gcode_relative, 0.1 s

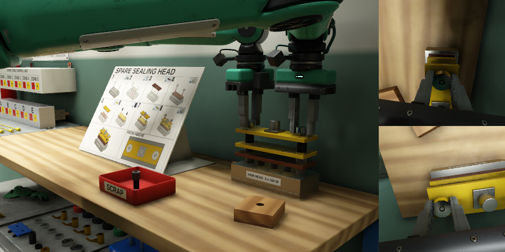R 737 -156 141, -1 0 -100, -24 97 1, 27. L 709 -22 142, 1 0 -100, 100 7 1, 27. Base. Camera 131 -698 278, 51 84 -17, 85 -52 -1

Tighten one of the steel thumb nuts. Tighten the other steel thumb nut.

T1 G91 G1 X0.0 Y0.3 Z-0.2 A0.2 B0.0 C-10.0 S0.0
T2 G91 G1 X0.0 Y0.0 Z0.0 A0.1 B0.0 C-9.9 S0.0
